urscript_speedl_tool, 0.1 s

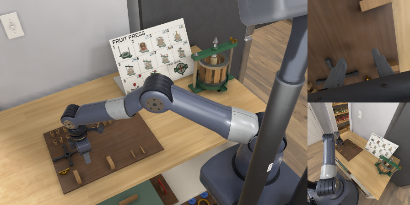R -315 977 746, 0 100 0, 47 0 -88, 51. Base. Camera 1041, -3 68 73, 100 4 0

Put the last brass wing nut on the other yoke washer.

speedl(in_tool([-0.002, -0.004, 0.005, 0.00, 0.00, 0.00]), a=5)
rq_move(137)
set_base([0.000, 0.251, 0.01])
